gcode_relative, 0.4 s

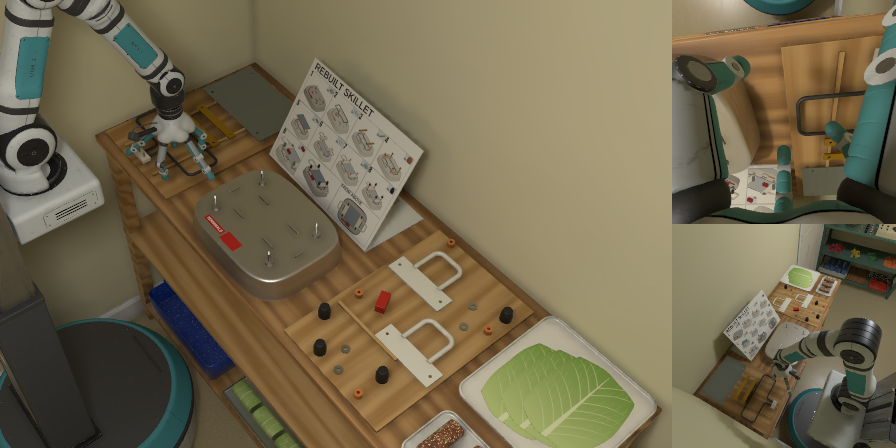R 401 -9 123, -1 -1 -100, 87 49 -1, 102, tips 0 -62 147, 113 -37 129, 34 46 147, -34 47 147, -113 -37 129. Base. Camera -261 -1354 1556, 44 49 -75, 77 -63 4

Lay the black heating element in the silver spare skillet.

G91 G1 X4.4 Y101.5 Z-28.6 A-0.1 B-0.3 C-20.6 S96.0
M100 (thumb) 0.0 1.5 0.0
M100 (index) 0.0 0.1 -1.2
M100 (middle) -0.6 -0.6 0.0
M100 (ring) 0.6 -0.9 0.0
M100 (little) 0.0 0.1 -1.2
